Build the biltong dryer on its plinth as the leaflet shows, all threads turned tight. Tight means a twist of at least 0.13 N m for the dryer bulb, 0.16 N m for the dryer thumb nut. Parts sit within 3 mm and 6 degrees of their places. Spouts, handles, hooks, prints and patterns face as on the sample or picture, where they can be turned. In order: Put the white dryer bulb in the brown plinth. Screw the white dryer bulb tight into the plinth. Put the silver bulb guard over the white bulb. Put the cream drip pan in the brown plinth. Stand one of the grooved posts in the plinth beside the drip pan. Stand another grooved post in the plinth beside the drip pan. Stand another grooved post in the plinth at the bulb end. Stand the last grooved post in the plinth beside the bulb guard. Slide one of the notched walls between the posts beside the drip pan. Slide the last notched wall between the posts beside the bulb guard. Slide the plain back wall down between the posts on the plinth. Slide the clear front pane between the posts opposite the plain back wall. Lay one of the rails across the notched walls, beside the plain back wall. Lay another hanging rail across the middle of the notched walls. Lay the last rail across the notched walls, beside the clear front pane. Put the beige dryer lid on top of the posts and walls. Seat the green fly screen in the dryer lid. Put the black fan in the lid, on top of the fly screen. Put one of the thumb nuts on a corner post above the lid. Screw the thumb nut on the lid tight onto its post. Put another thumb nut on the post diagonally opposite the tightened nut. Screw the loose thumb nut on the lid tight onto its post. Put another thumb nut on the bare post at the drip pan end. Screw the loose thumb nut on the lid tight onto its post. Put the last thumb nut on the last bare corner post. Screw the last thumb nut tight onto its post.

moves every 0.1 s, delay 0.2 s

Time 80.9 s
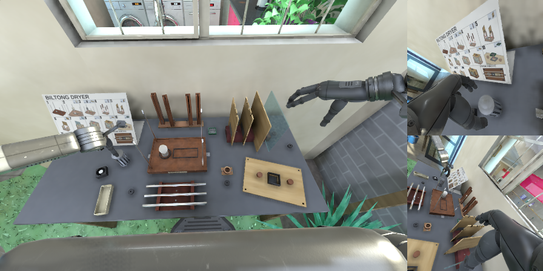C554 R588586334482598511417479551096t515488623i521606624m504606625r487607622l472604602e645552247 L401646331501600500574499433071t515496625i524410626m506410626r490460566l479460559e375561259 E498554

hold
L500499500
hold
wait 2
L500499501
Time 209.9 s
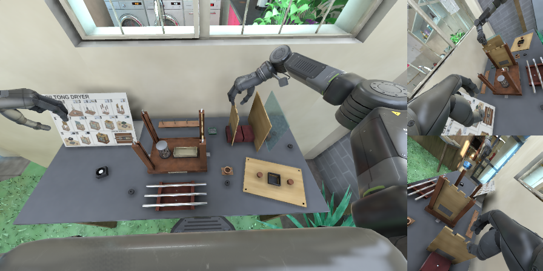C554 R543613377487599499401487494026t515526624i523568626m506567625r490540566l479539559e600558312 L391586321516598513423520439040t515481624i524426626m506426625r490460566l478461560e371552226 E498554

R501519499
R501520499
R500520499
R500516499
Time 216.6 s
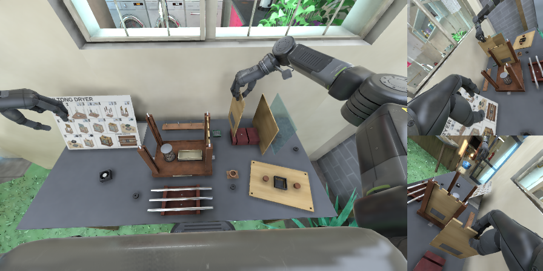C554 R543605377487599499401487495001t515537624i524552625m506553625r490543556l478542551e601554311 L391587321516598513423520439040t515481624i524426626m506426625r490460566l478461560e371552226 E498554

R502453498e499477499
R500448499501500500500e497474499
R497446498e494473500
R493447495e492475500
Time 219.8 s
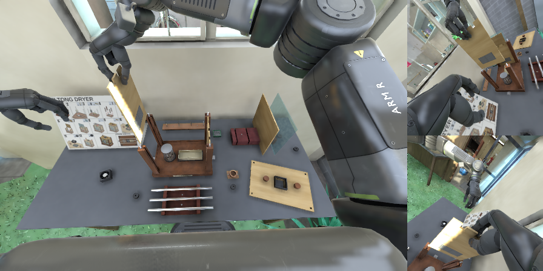C554 R448560338487599495401487496001t515537624i524552625m506553625r490543556l478542551e550526315 L391587321516598513423520439040t515481624i524426626m506426625r490460566l478461560e371552227 E498554

R501501509493500500500
R501501506495500500500t502509497i498493497
R502500504497500500500
R501500501
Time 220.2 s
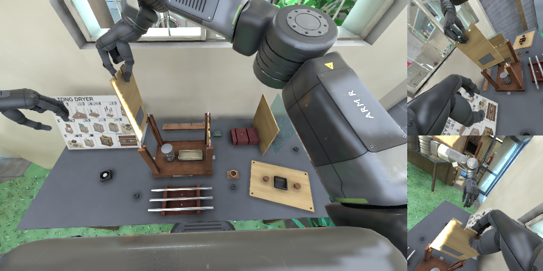C554 R448562343488598482401488497001t515537624i524552625m506553625r490543556l478542551e543531315 L391587321516598513423520439040t515481624i524426626m506426625r490460566l478461560e371552226 E498554

hold
hold
hold
R501498499499501500500
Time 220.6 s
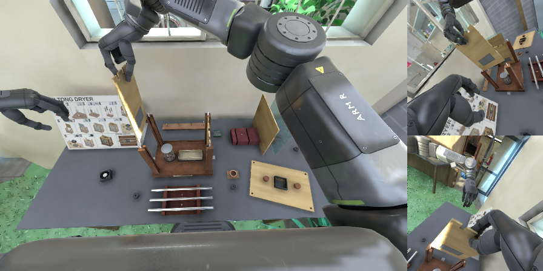C554 R447563344489597480401488498001t515537624i523551625m506553625r490543556l478542551e540532314 L391587321516598513423520439040t515481624i524426626m506426625r490460566l478461560e371552227 E498554

R501499499499502500500
R501501499499502500500
R501503499500502500500
R501504499500502500500
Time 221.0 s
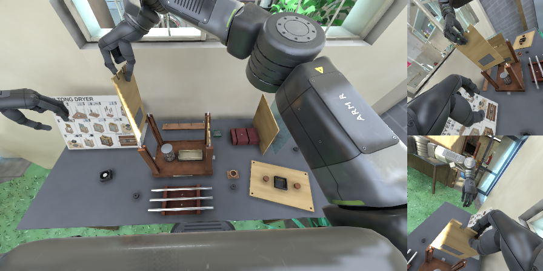C554 R447563344488597479401488499001t515536624i523551625m506553625r490543556l478542551e540532314 L391587321516598513423520439040t515481624i524426626m506426625r490460566l478461560e371552227 E498554

R501505499499502500500
R501504500
R501503500
R502500501
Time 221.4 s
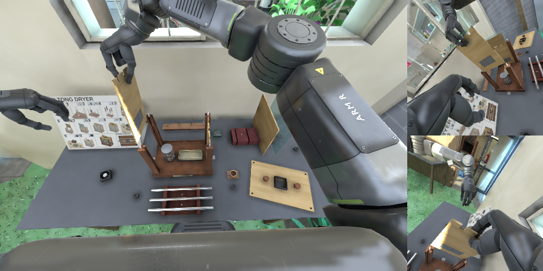C554 R447565344488597478401488502001t515536624i523551625m506553625r490543556l478542551e541533315 L391587321516598513423520439040t515481624i524426626m506426625r490460566l478461560e371552227 E498554

R502499503
R503498503500501500500
R504499501
R506498500501502500500
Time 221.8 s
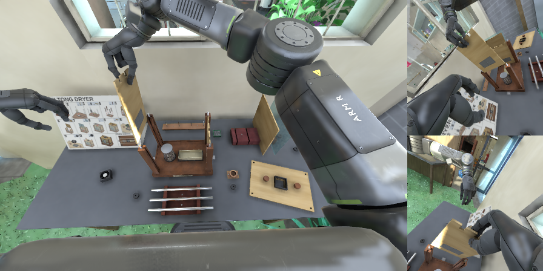C554 R447566346488597478401488503001t515536624i523551625m506553625r490543556l478542551e540534315 L391587321516598513423520439040t515481624i524426626m506426625r490460566l478461560e371552227 E498554

R507498500
R507498500500502500500
R505499499500502500500e505495499
R502499498501501500500
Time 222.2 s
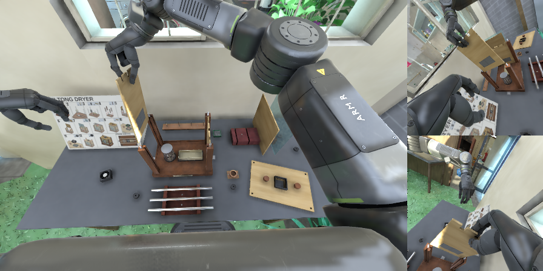C554 R449566347488597479401488505001t515536624i523551625m506553625r490543556l478542551e543534315 L391587321516598513423520439040t515481624i524426626m506426625r490460566l478461560e371552227 E498554

R498499496502499500500
R497500493504498500500
R498500491506498501500
R500501491506499501500
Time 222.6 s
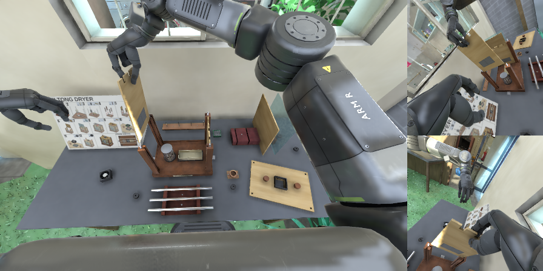C554 R449566346488597481401489506001t515536624i523551625m506553625r490543556l478542551e544533315 L391587321516598513423520439040t515481624i524426626m506426625r490460566l478461560e371552227 E498554

R502501491505500500500
R503501493504500500500
R502500494
hold
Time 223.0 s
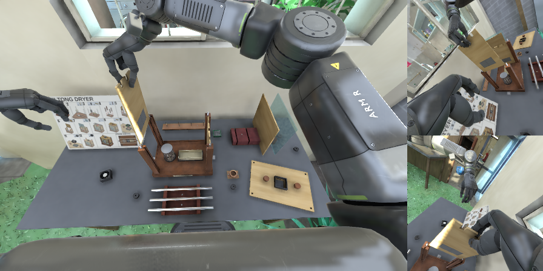C554 R448567343487599488401488503001t515536624i523551625m506553625r490543556l478542551e548531316 L391587321516598513423520439040t515481624i524426626m506426625r490460566l478461560e371552227 E498554

hold
hold
R502499496503500500500
R502499494505500501500t502510497i499495498m500496498
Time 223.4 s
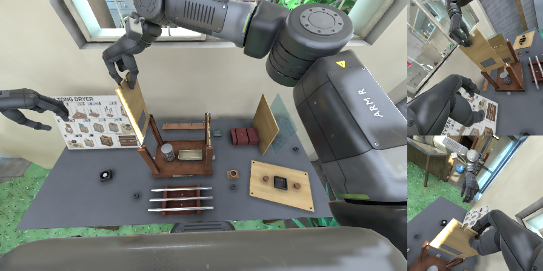C554 R448568342487599490401487503001t515536624i523551625m506553625r490543556l478542551e549530316 L391587321516598513423520439040t515481624i524426626m506426625r490460566l478461560e371552227 E498554

R502498495504500501500
R502499496502500500500
R502501497502500500500
R501502497
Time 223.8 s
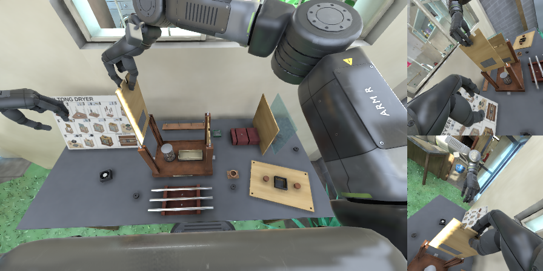C554 R449568341486599495401486502001t515537624i524551625m506553625r490543556l478542551e551529316 L391587321516598513423520439040t515481624i524426626m506426625r490460566l478461560e371552227 E498554

R501502497501500500500
R501502497502500500500
R502502496e501504501
R502501495501500500500e500506502
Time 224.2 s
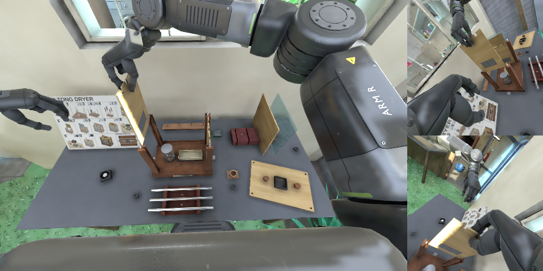C554 R449569340487599497401487502001t515536624i524551625m506553625r490543556l478542551e552529316 L391587321516598513423520439040t515481624i524426626m506426625r490460566l478461560e371552227 E498554

R502500497501500500500
hold
R501499499
hold
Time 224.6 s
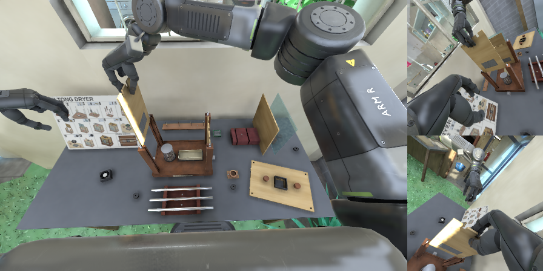C554 R449570339487599499401487502001t515536624i524551625m506553625r490543556l478542551e553530317 L391587321516598513423520439040t515481624i524426626m506426625r490460566l478461560e371552227 E498554

hold
R502502497501500500500
R502506496502500500500
R500510495503500499500
R497512494503500498500
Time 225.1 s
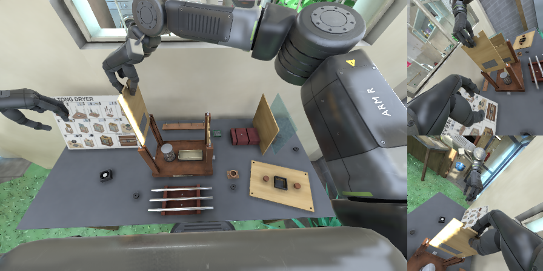C554 R449572339487599500401487501001t515536624i524551625m506553625r490543556l478542551e553530317 L391587321516598513423520439040t515481624i524426626m506426625r490460566l478461560e371552227 E498554

R496514494502500498500e491510502
R496516495501500498500e493513502
R498522497e494520504
R501526499e499522504
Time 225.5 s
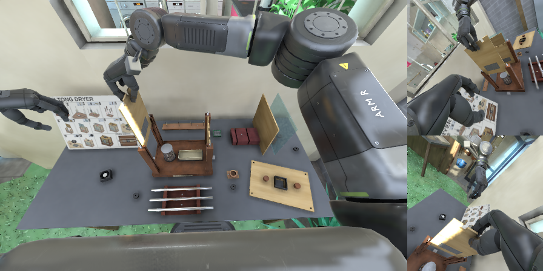C554 R447578337489599503401489501001t515536624i524551625m506553625r490543556l478542551e552532317 L391587321516598513423520439040t515481624i524426626m506426625r490460566l478461560e371552227 E498554

R502530499e498524504
R502530499e497527504
R501530499501500500500e498525502 Le500499500
R501530499
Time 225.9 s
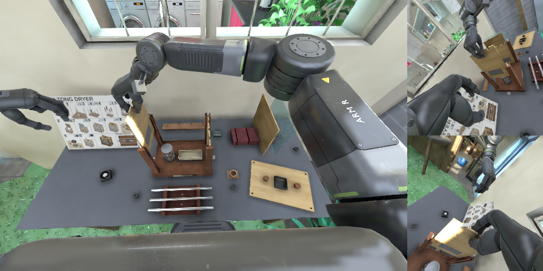C554 R447590337490599503400490501001t515536624i524551625m506553625r490543556l478542551e552541319 L391587321516598513423520439040t515481624i524426626m506426625r490460566l478461560e371552227 E498554

R501532498e498527500
R500528499e498528499
R501531499e496522499
R502530499e497523498
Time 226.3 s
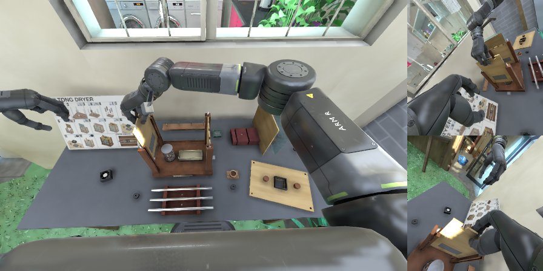C554 R447605337490599504400490501001t515537624i524551625m506553625r490543556l478542551e552553320 L391587321516598513423521439040t515481624i524426626m506426625r490460566l478461560e371552227 E498554

R501526499e496526497
R501524499
R501518499
R501511499
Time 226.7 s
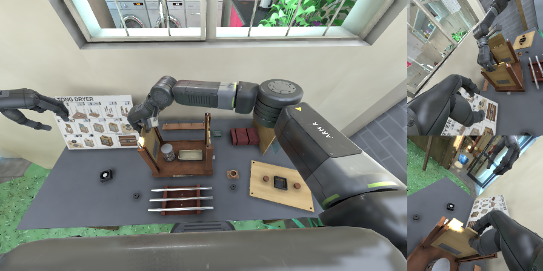C554 R447617337490599504400490501001t515537624i524551625m506553625r490543556l478542551e551563319 L391587321516598513423520439040t515481624i524426626m506426625r490460566l478461560e371552227 E498554

R501508499
R501506499
hold
R501500500
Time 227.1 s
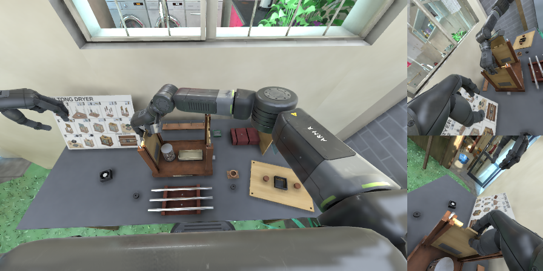C554 R447623337490599504400490501001t515537624i524551625m506553625r490543556l478542551e551568318 L391587321516598513423520439040t515481624i524426626m506426625r490460566l478461560e371552227 E498554

hold
hold
hold
Rt502508498i499496499m500497499
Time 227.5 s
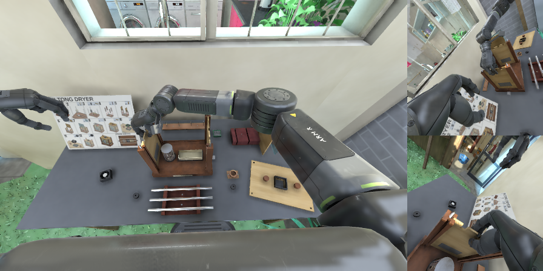C554 R447624337490599504400490501001t515536624i524552625m506553625r490543556l478542551e551568318 L391587321516598513423520439040t515481624i524426626m506426625r490460566l478461560e371552227 E498554

Rt501503500i500499500m500499500
Rt500499500i500501500m500501500
Rt500499500m500501500
Rt500498500i500502500m500502500
Rt500498500i500503500m500503500
Rt500494500i500507500m500507500r500499501l500499501
Rt500491500i500513500m500511500r500499502l501497503
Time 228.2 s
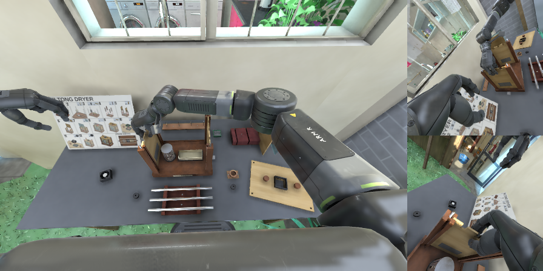C554 R447624337490599504400490501004t515534625i524553625m506555625r490543556l478542551e551568318 L391587321516598513423520439040t515481624i524426626m506426625r490460566l478461560e371552227 E498554

Rt500493500m500510500r500500505l500499504
Rt500497500r500499504l501498504
Ri500503500r500499507l501499506
hold
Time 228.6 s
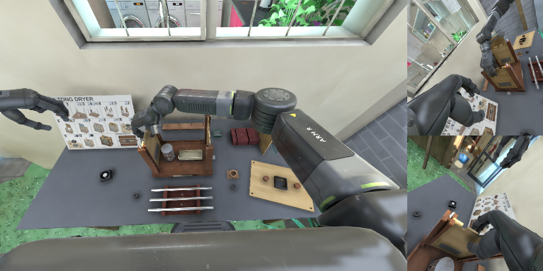C554 R447624337490599504400490501024t515526625i524565625m506566625r490542559l478540554e551568318 L391587321516598513423520439040t515481624i524426626m506426625r490460566l478461560e371552227 E498554

Rr500499504
Rr500500502
Rl500500501
Rr500500501
hold
R502497499
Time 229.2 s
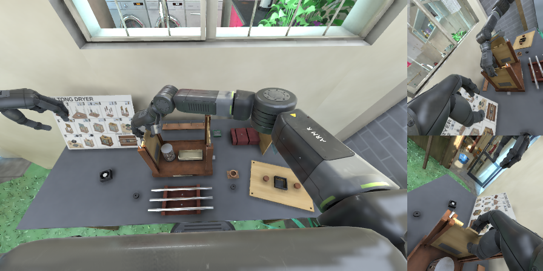C554 R447624337490599504400490501025t515526625i524567625m506567625r490541566l479539560e551568318 L391587321516598513423520439040t515481624i524426626m506426625r490460566l478461560e371552227 E498554

R502491499
R501483499
R501469499500502500500
R501459499500505500500
R502458499500510501500e503469504
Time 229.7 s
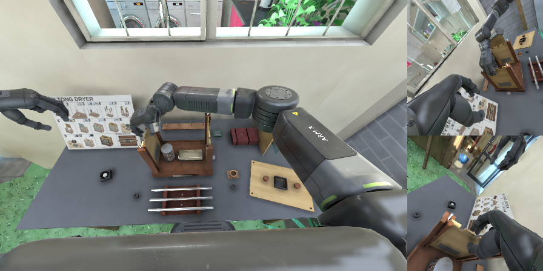C554 R447620337490599504400490501025t515526625i524567625m506567625r490540566l479539560e551567318 L391587321516598513423520439040t515481624i524426626m506426625r490460566l478461560e371552227 E498554

R505465499499514501500
R511476501500516500500
R518487503500516500500
R525494505500517501500
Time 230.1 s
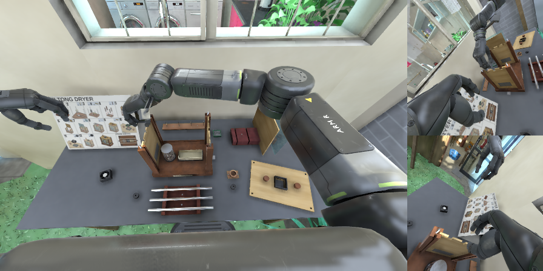C554 R448604337490599505402489515025t515526625i524567625m506567625r490540566l479539560e554555320 L391587321516598513423520439040t515481624i524426626m506426625r490460566l478461560e371552227 E498554

R531498507500518501500
R534500508500519500500
R534500507500519500500e521495499
R533500507500518501500e521496498
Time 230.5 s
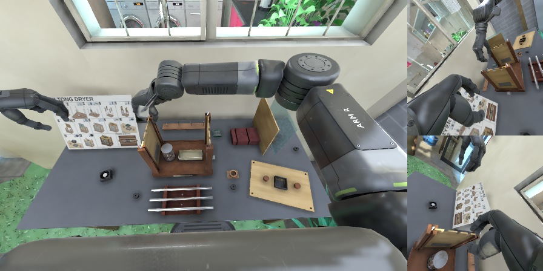C554 R458601340491599508409489540025t515526625i524567625m506567625r490540566l479539560e563549321 L391587321516598513423520439040t515481624i524426626m506426625r490460566l478461560e371552227 E498554

R532500507500518501500e519497498
R533500507500518500500
R533500507500518500500
R532498508500518500500
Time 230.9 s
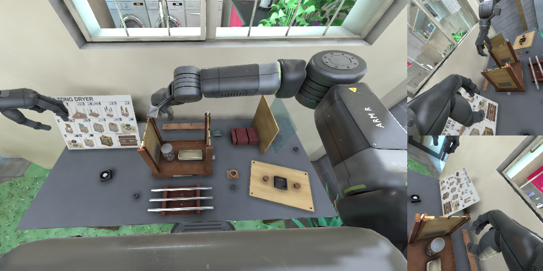C554 R472601344493599511424487564025t515526625i524567625m506567625r490540566l479539560e574547320 L391586321516598513423521439040t515481624i524426626m506426625r490460566l478461560e371552227 E498554

R533500507500518500500
R533500507500518500500
R533500507500518500500
R533500507501519500500e513497496
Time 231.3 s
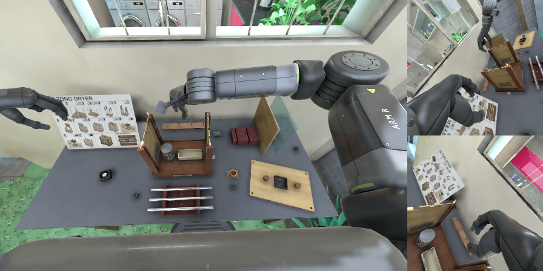C554 R486600348495599512444487582025t515526625i524567625m506567625r490540566l479539560e582548319 L391586321516598513423521439040t515481624i524426626m506426625r490460566l478461560e371552227 E498554

R533500508501518500500
R533500508500518500500
R533502507500518500500
R532499507501518500500
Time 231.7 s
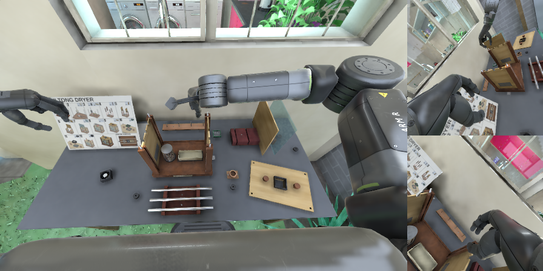C554 R500602352498599514469486594025t515526625i524567625m506567625r490540566l479539560e588549317 L391587321516598513423520439040t515481624i524426626m506426625r490460566l478461560e371552227 E498554

R533499508500519500500e508498497
R533500508500518500500e507496497
R533500507501518500500
R533499507501518500500
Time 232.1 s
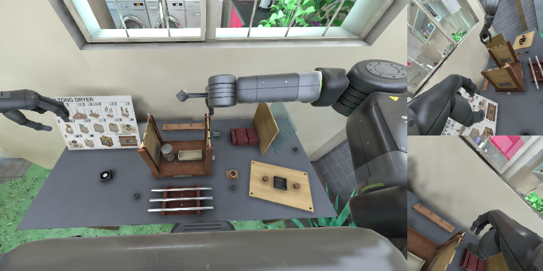C554 R514602356502599514497486599025t515526625i524567625m506567625r490540566l479539560e593549315 L391587321516598513423520439040t515481624i524426626m506426625r490460566l478461560e371552227 E498554

R533500508500518500500
R533501508500518500500
R532500508501518499500
R533499508501519499500e506499497
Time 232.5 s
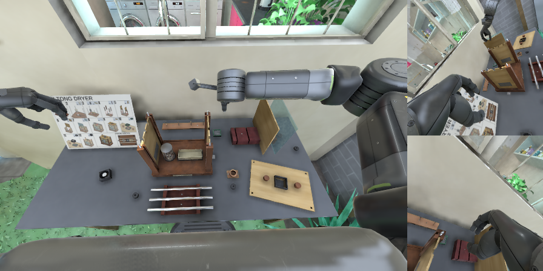C554 R528601359505599514524485596025t515526625i524567625m506567625r490540566l479539560e598548313 L391586321516598513423521439040t515481624i524426626m506426625r490460566l478461560e371552227 E498554

R533499508500519500500e505498497
R533500508500518500500e506500497
R533502508501518499500e506501497
R532500507501518499500
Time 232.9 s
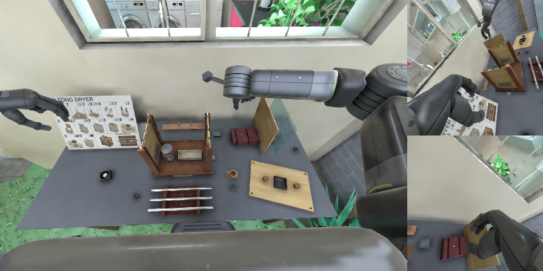C554 R542603364509599513550484585025t515526625i524567625m506567625r490540566l479539560e601550312 L391587321516598513423520439040t515481624i524426626m506426625r490460566l478461560e371552227 E498554

R532498508501518500500
R533501508500518500500
R533500508501518500500
R533500508501518500500
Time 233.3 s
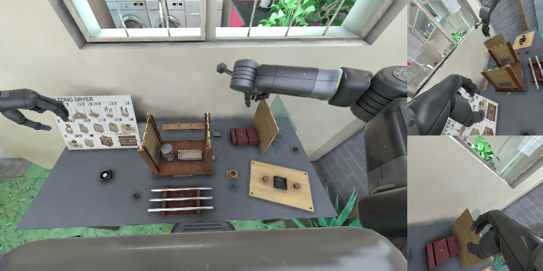C554 R557603367513599510571484568025t515526625i524567625m506567625r490540566l479539560e603551311 L391587321516598513423520439040t515481624i524426626m506426625r490460566l478461560e371552227 E498554

R533500508501518499500e500499500
R532501507500518499500e497492502
R530502507501518500500e498492501
R524507506501518500500e492496505
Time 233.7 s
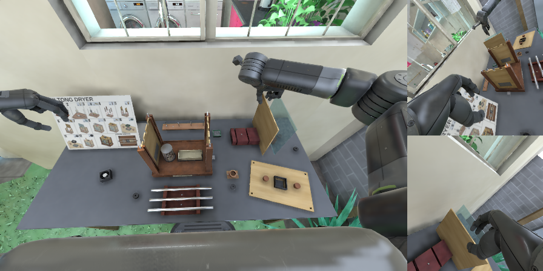C554 R571603371516598507587483546025t515526625i524567625m506567625r490540566l479539560e605552310 L391587321516598513423520439040t515481624i524426626m506426625r490460566l478461560e371552227 E498554

R518512504501517499500e488499507
R510516502500515499500e487505507
R505517501500512500500e488505506
R503515500500508500500e489503506
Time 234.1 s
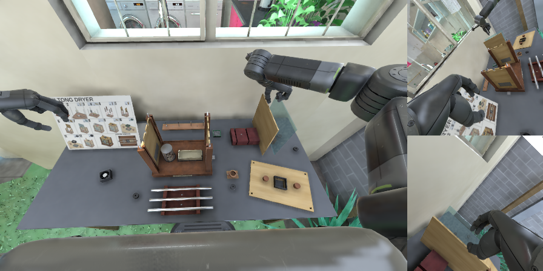C554 R581607375518598503596482520025t515526625i524567625m506567625r490540566l479539560e602550311 L391587321516598513423520439040t515481624i524426626m506426625r490460566l478461560e371552227 E498554

R501508499501505500500e492498504
R501504498e497501502
R501501499500501500500e498501501 Le500502500
hold
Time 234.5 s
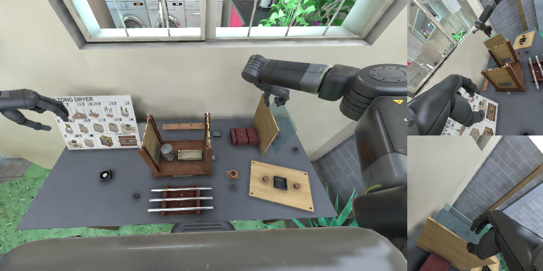C554 R583613375518598501598482507025t515527625i524567625m506567625r490540566l479539560e597551313 L391587321516598513423520439040t515481624i524426626m506426625r490460566l478461560e371552226 E498554

hold
hold
R501499499
R501501499
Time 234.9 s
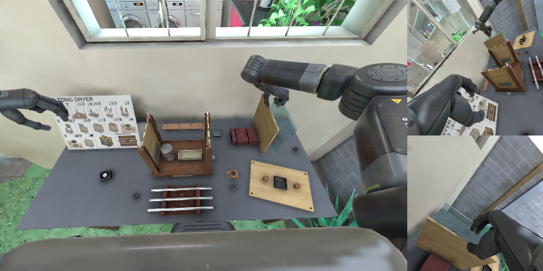C554 R582613375518598501598482506025t515527625i524567625m506567625r490540566l479539560e597551314 L391587321516598513423520439040t515481624i524426626m506426625r490460566l478461560e371552227 E498554

R501506499
R501513500
R501518500
R501520499
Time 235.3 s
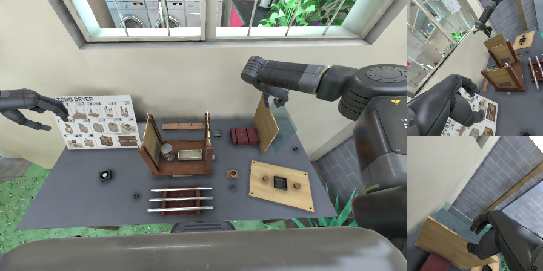C554 R582615375518598501598482506025t515527625i524567625m506567625r490540566l479539560e596552314 L391587321516598513423520439040t515481624i524426626m506426625r490460566l478461560e371552227 E498554

R501521499
R501517499
R501513499
R501507499
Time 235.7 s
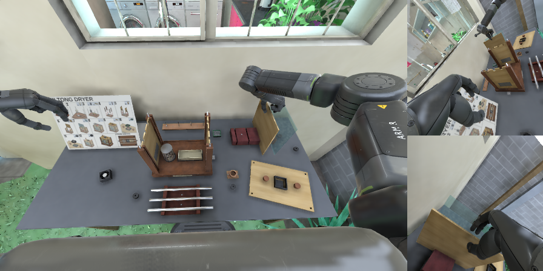C554 R583623375519598501598481506025t515527625i524567625m506567625r490540566l479539560e595557314 L391587321516598513423520439040t515481624i524426626m506426625r490460566l478461560e371552227 E498554

hold
hold
Rt500504500i500497500m500498500
Rt500506500i500495500m500496500
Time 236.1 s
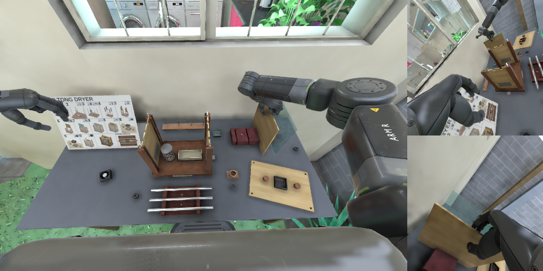C554 R582627375518598501598482506025t515527625i524567625m506567625r490540566l479539560e594559314 L391587321516598513423520439040t515481624i524426626m506426625r490460566l478461560e371552227 E498554

Ri500495500m500496500
Rt500505500i500495500m500496500
Rt500505500i500495500m500496500
Rt500505500i500495500m500496500
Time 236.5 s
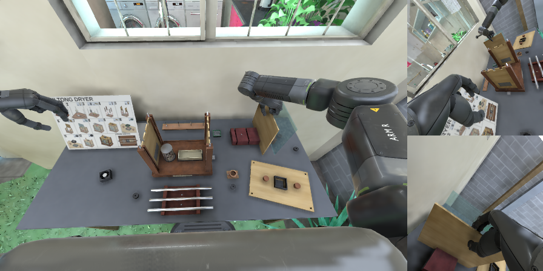C554 R582627375518598501598482506016t515532625i524562625m506563625r490540566l479539560e594559314 L391587321516598513423520439040t515481624i524426626m506426625r490460566l478461560e371552227 E498554

Rt500505500i500495500m500495500
Rt500505500i500495500m500495500
Rt500505500i500495500m500495500
Rt500501500i500499500m500495500
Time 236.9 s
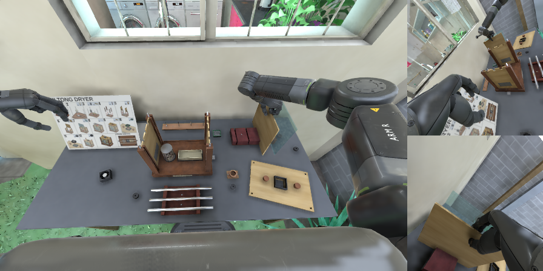C554 R582627375518598501598482506005t515538625i524557626m506558625r490540566l479539560e594559314 L391587321516598513423520439040t515481624i524426626m506426625r490460566l478461560e371552227 E498554

Rt500503499i499498499m500499500
Rt501508497i499496498m500499498r500500499l500500499
Rt501513496i499494498m500497498r500500497l501500497
Rt501513496m500496498
Rr500500497
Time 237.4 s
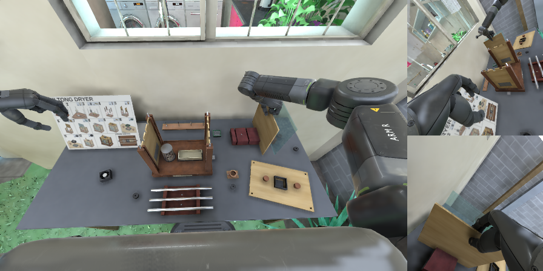C554 R582627375518598501598482506001t515539625i524555626m506556625r490540566l479539559e594559314 L391587321516598513423520439040t515481624i524426626m506426625r490460566l478461560e371552227 E498554

Ri498493498m499495498r500500497l501500497
Rt501511496
Rr500500497
Rr500500497l500500498
R501499499
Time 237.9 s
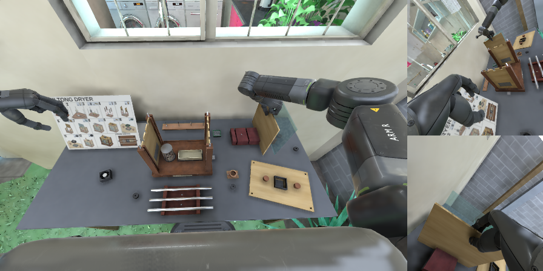C554 R582627375518598501598482506000t515540625i524555626m506556625r490540561l480539555e594559314 L391587321516598513423520439040t515481624i524426626m506426625r490460566l478461560e371552227 E498554

R501493499r500501497l500501498
R501485500
R501477500e503485499
R501473498r499501499l500501499
